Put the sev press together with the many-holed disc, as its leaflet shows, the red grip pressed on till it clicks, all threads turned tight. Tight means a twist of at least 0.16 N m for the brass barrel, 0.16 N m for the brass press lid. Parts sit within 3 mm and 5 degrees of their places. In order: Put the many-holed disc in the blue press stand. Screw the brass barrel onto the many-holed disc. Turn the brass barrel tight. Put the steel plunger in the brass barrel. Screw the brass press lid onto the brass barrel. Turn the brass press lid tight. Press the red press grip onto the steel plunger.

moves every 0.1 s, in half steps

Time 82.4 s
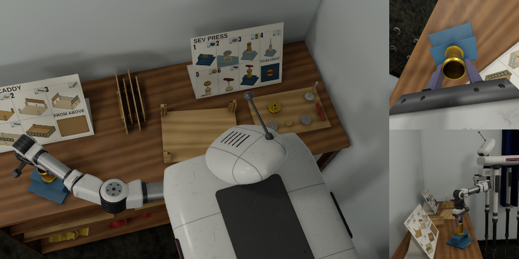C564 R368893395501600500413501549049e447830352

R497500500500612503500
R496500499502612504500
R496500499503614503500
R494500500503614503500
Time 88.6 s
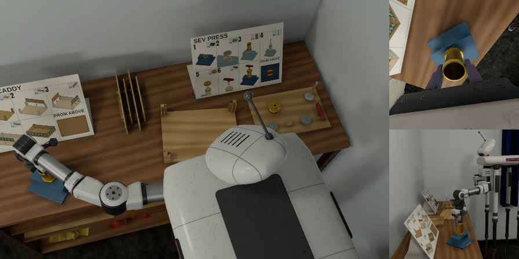C564 R368893394501600500577499436049e446834352

R497500500502602501500
R497500500503592503500
R496500502503582503500
R496498502503574503500
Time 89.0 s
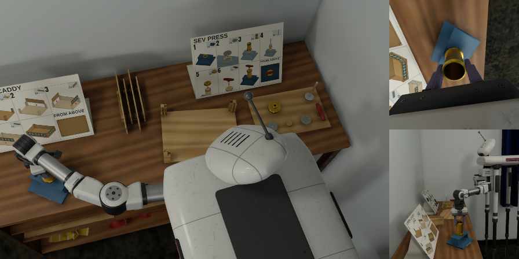C564 R368893394501600499532499405049e446834352

R496498502503566503500
R496498502503560503500
R496498502503552503500
R496498502503544503500
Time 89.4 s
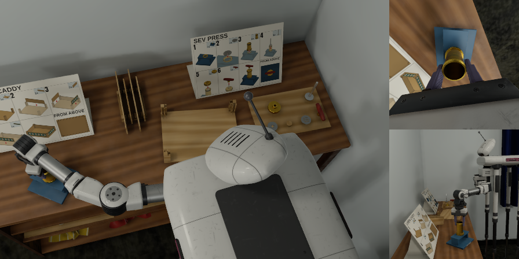C564 R368893394500600499492499400049e446835351

R496498502502528501500
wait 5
R502498501
hold
R502496501
hold
hold
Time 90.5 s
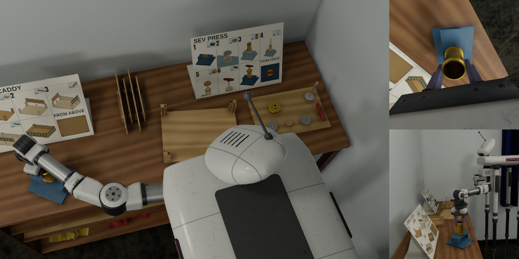C564 R367893394500600499480499402049e446835351

R502496501503512500500
R502496501503522500500
R502496501501520498500
R502498501500514500500
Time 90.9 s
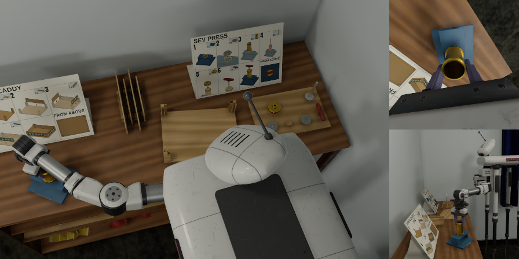C564 R367893394500600500473500404049e446835352

hold
hold
R502498501500506500512
hold
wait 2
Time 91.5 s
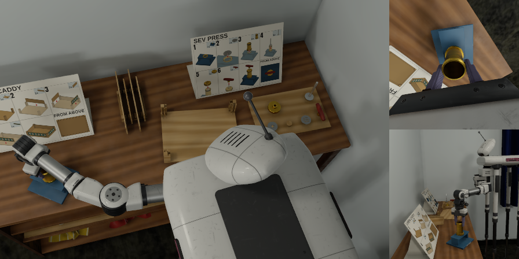C564 R367893394500600500473500404049e446835351

hold
hold
hold
hold
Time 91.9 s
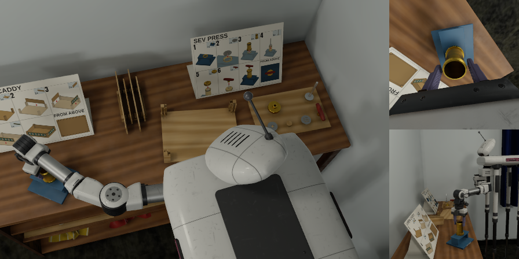C564 R367893395500600500470500405061e446835351

hold
hold
hold
R498502499
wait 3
R500490500
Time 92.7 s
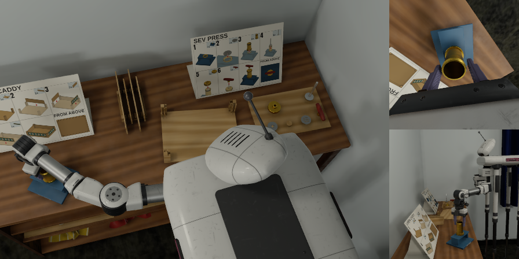C564 R367893394500600500470500405061e446835351

R500476500500502500473
R500460500
R504452501500500500500
R518454510500496500500
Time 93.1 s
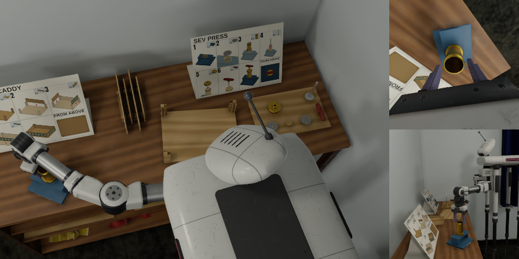C564 R367887394500600500469500405060e447832352

R536462523500494500500
R563470540500490500500
R585476554498486499500
R605480565498482499500
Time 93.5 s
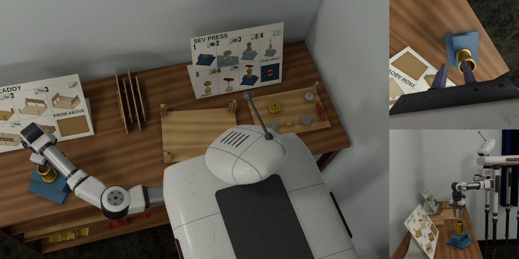C564 R378880402499600500476500403034e449827345

R612484569501482498500
R617486570501482498500
R617488570501482498500
R618492568500480497500
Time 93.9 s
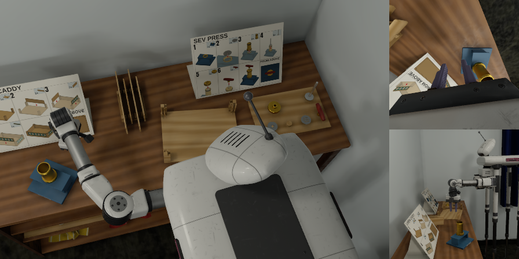C564 R398877414499600500487500401034e451823341

R618494565500480497500
R619494567500482497500
R619496567500482500500
R620498565500482500500
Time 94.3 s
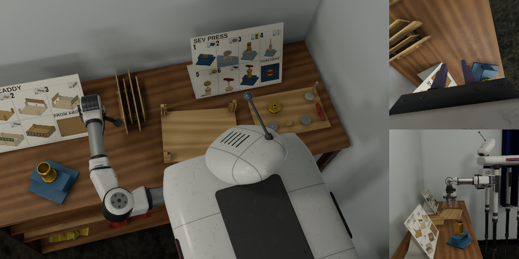C564 R424876429499600500501500400034e451819343

R620496562501482498500
R619496561500482497500
R620498559500482497500
R620500559500482500500
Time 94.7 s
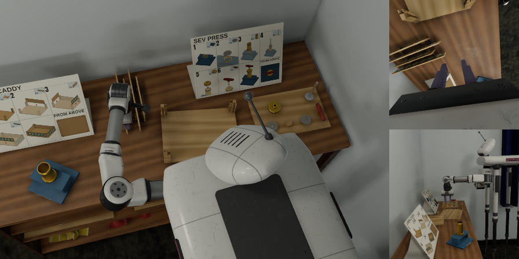C564 R448875441500600500514500401034e450815351

R621500558500482500500
R621500555501482498500
R621500555501482498500
R621502552501482498500e498498590
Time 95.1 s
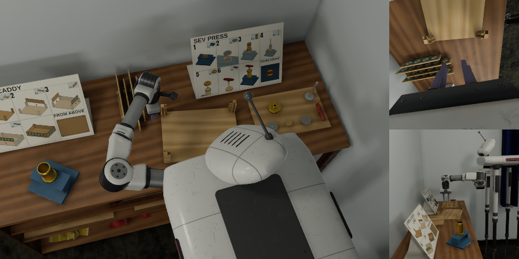C564 R472875453499600500526500403034e449811366

R621502552500482500500e494518600
R622502551498482499500e502514603
R622502551501482498500
R623502549501482498500
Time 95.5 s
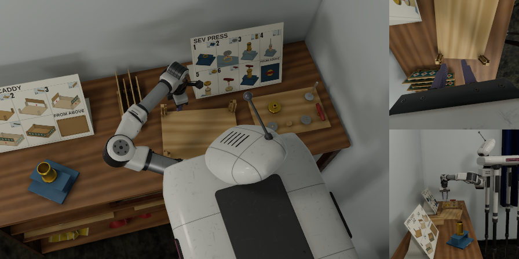C564 R497876463500600500538500408034e450812386

R625502548501484498500e527514617
R623502546500484500500e533522619
R623506546500484500500
R623504546500482500500
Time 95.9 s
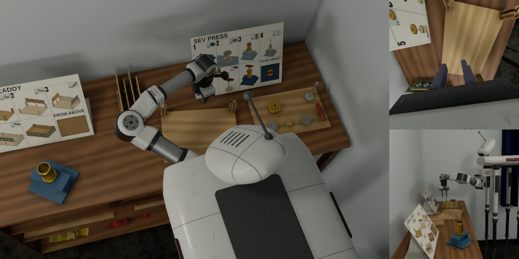C564 R521877473500600500548500413034e458813410

R626504543501482498500
R625504541501484498500
R625506541500484500500
R625506541500484500500
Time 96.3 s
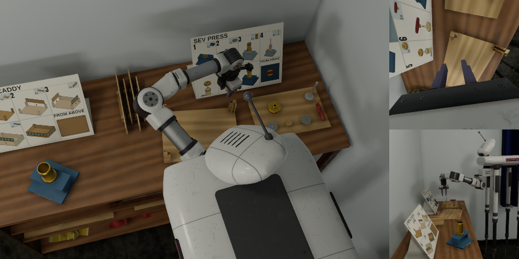C564 R547877481500600500558500419034e473811430

R627508539501484498500
R628506537501484498500
R628508537501484498500
R629508536500484500500
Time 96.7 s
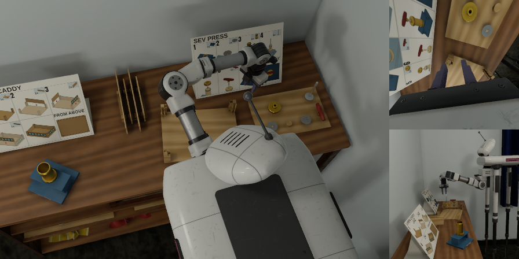C564 R572879489500600500567500426034e494811446

R628510535500486500500
R629510533500486500500
R629512533501486498500
R630512532501486498500
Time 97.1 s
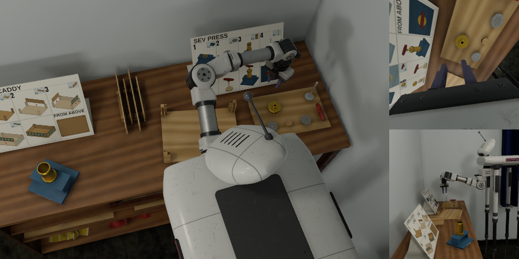C564 R598881496500600499575500433034e519814456

R630514532501486498500
R630516529503488500500
R629518527503488500500
R624520526501490498500
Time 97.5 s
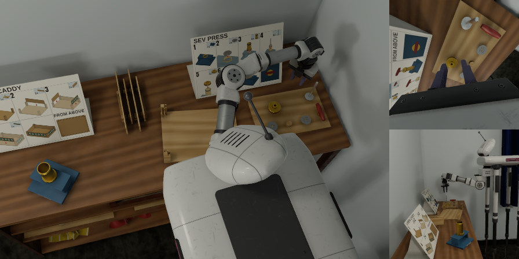C564 R625884501500600500580500440034e546820458

R614520526501492498500
R597520522500494500500
R577518518
R551516511
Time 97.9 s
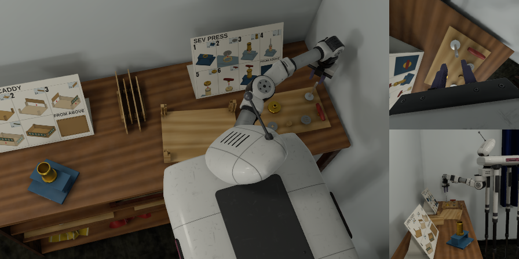C564 R645887505500600499583500444034e573828452

R529510509503500500500
R512506508
hold
hold
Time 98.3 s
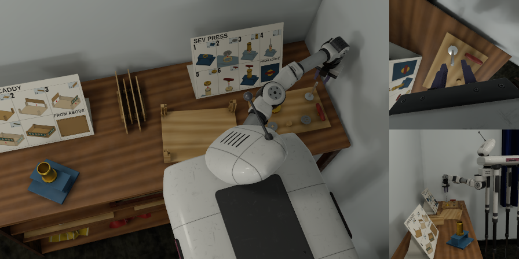C564 R649889506500600500583500444034e580831449

hold
hold
R494506500
R487514500
R486532501
